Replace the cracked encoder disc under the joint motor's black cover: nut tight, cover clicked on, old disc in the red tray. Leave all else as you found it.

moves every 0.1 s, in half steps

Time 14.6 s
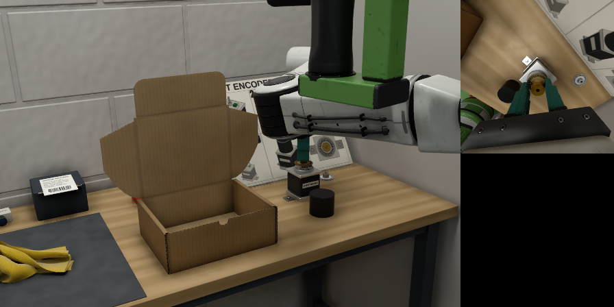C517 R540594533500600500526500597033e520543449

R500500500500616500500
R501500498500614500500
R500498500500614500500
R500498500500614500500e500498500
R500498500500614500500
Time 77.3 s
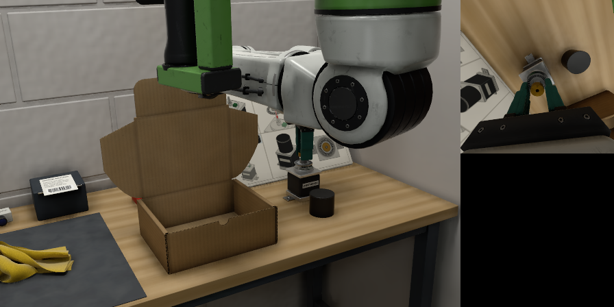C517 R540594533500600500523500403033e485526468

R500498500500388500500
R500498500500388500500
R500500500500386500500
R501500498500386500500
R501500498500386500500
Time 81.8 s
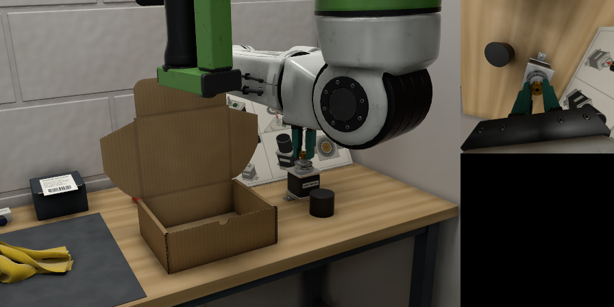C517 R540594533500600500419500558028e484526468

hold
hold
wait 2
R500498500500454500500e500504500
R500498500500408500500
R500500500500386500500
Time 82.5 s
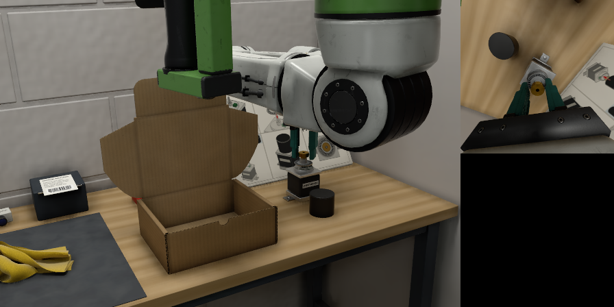C517 R540594533500600500404500530033e484527468

R500500500500386500500
R500500500500386500500
R500498500500386500500
R500498500500386500500
R500500500500386500500e498508499
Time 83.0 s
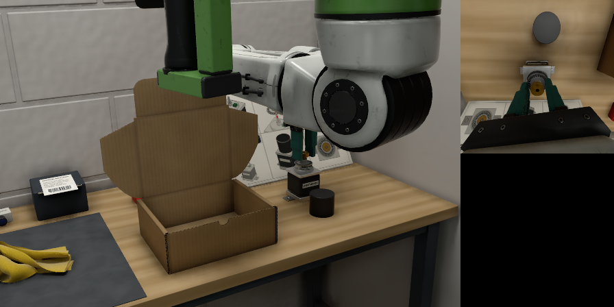C517 R540594533500600500426500433033e485526468

R500500500500386500500
R500500500500384500500
R500500500500386500500
R500498500500386500500
R500498500500386500500
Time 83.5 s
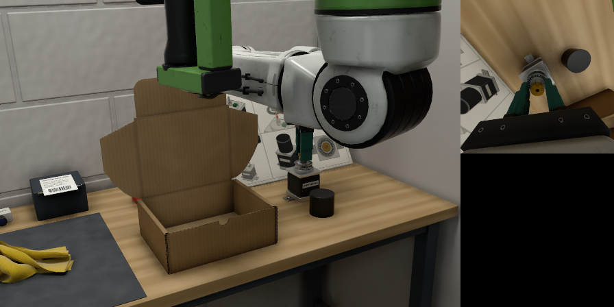C517 R540594533500600500520500402033e485526468

R500500500500386500500
R500500500500386500500
R501500498500386500500
R501498498502386501500e498502499
R500498500502386501500
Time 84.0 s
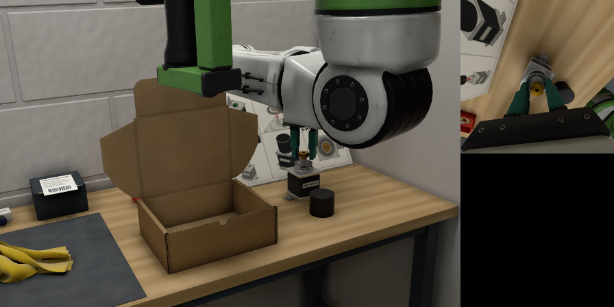C517 R540594533500600500595500468033e485526468

R500500500500384500500
R500500500500384500500
R500500500500386500500
R500498500500386500500
R501498498500386500500
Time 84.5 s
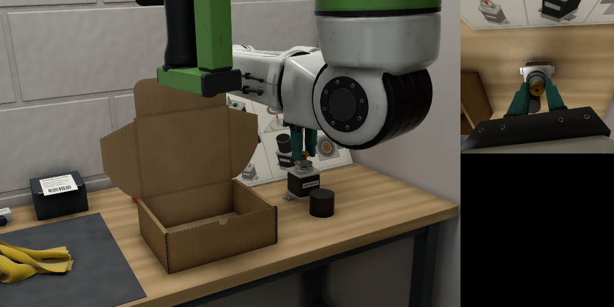C517 R540594533500600500575500566033e485526468

R501500498500386500500e498506499
R500500500500386500500
R500500500500392500481
R500498500500428500500
R500498500500476500500
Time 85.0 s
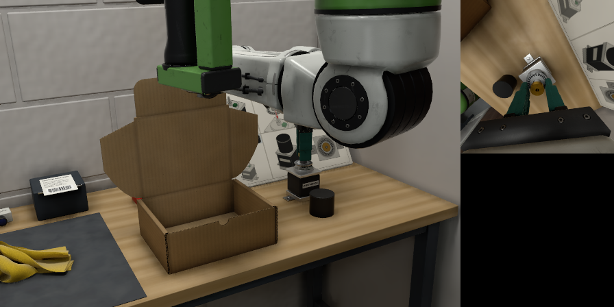C517 R540594533500600500494500600033e484526468

R500500500500538500500
R500500500500586500500
R500500500500610500500
R500500500500614500500
R500500500500614500500
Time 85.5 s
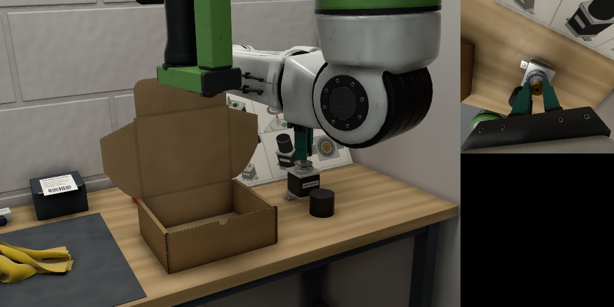C517 R540594533500600500559500581024e484526468

R502500501500614500500
R502500501500614500500
R502500501500616500500
R500500500500616500500
R500500500500614500500e498510499
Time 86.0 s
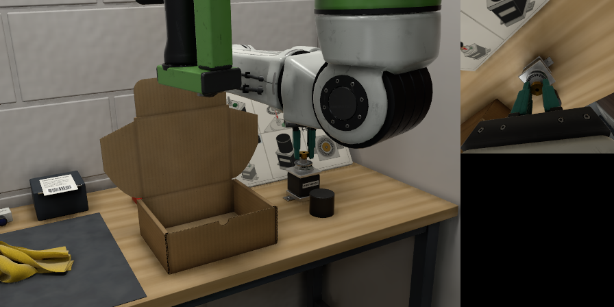C517 R540594533500600500599500490024e485526468

R502500501500614500500
R502500501500614500500
R502500501500614500500
R502500501500614500500
R502500501500616500500
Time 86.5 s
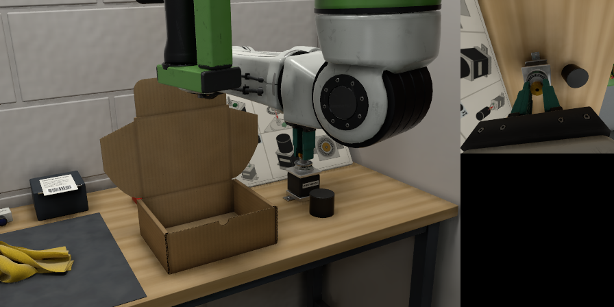C517 R540594533500600500542500409024e484526468

R502500501500616500500
R502500501500614500500
R503500499500614500500
R503500499500614500500
R503500499498614499500
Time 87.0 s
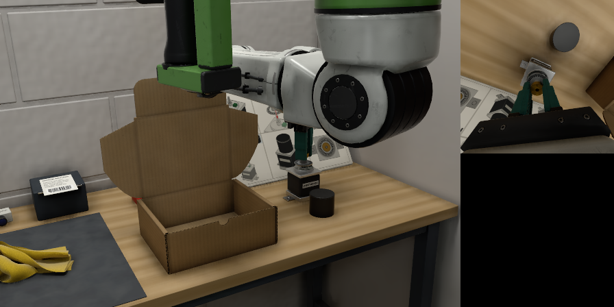C517 R540594533500600500443500418024e484526468

R503500499500614500500e500506500
R503500499500616500500
R503500499500616500500
R503500499500614500500
R503500499500614500500
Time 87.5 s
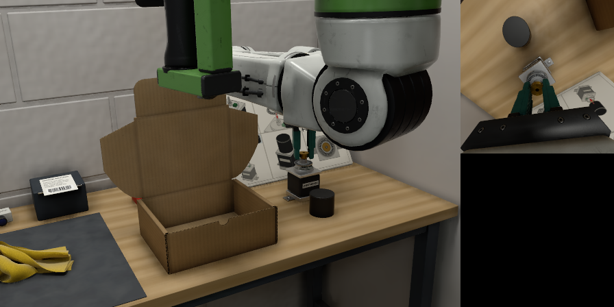C517 R540594533500600500400500507024e484527468

R501500498500608500510
R501500498500572500509
R500500500500532500500
R503500499500510500500
hold
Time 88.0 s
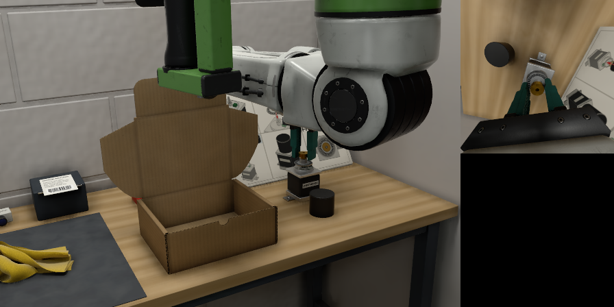C517 R540594533500600500419500558033e484526468

R500500500
hold
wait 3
R500498500500454500500
R500498500500408500500
R500500500500386500500
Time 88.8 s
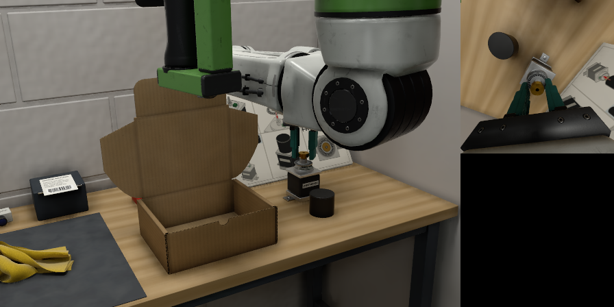C517 R540594533500600500404500530033e484526468

R501500498500386500500
R501498498500386500500
R500498500500386500500e498508499
R500500500500386500500
R500500500500386500500
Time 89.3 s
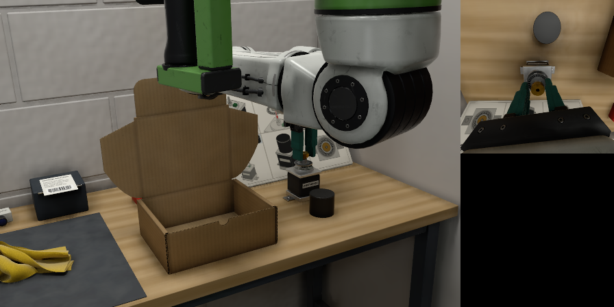C517 R540594533500600500426500433033e484527468

R500500500500386500500
R500498500500386500500
R500498500500386500500
R500498500500384500500
R500500500500384500500
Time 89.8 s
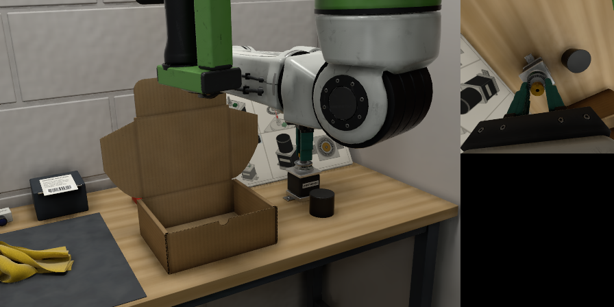C517 R540594533500600500521500402033e485526468

R500500500500386500500
R500500500500386500500
R500500500500386500500
R501500498500386500500e498506499
R501498498502386501500
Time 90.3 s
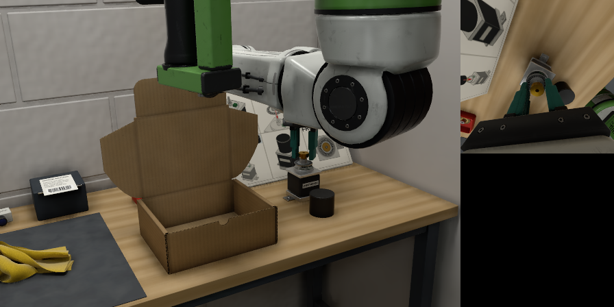C517 R540594533500600500595500468033e485526468

R500498500502386501500
R500498500500386500500
R500500500500386500500
R500500500500386500500
R500500500500386500500
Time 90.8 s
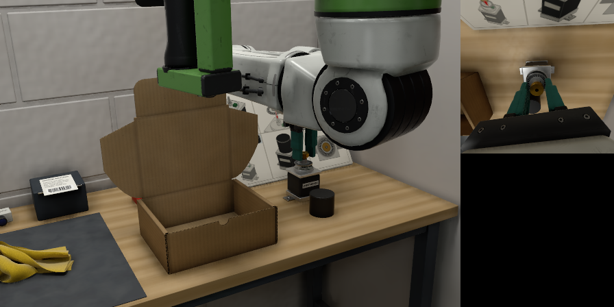C517 R540594533500600500576500565033e485526468

R500500500500386500500e498508499
R501498498500386500500
R501500498500392500481
R500500500500428500500
R500498500500476500500
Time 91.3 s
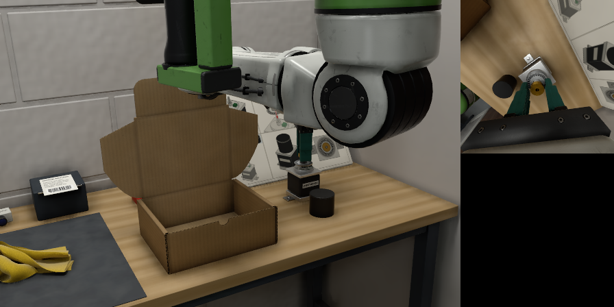C517 R540594533500600500494500600033e484527468

R500498500500538500500
R500500500500586500500
R500500500500608500500
R500500500500614500500
R500500500500614500500
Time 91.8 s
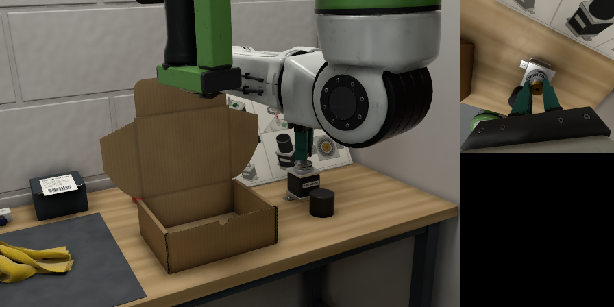C517 R540594533500600500559500581024e484526468

R500500500500614500500
R500500500500614500500
R502500501500616500500
R502500501500616500500
R502500501500614500500
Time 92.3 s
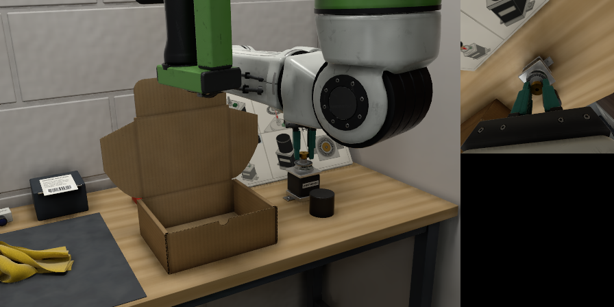C517 R540594533500600500599500490024e484526468

R502500501500614500500
R502500501500614500500e500508500
R502500501500614500500
R502500501500614500500
R502500501500616500500
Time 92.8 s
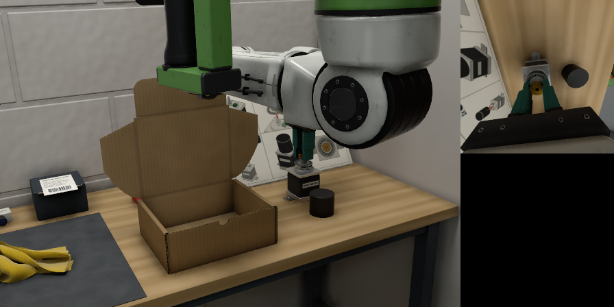C517 R540594533500600500542500409024e484527468

R502500501500616500500
R503500499500614500500
R503500499500614500500
R503500499500614500500
R503500499500614500500
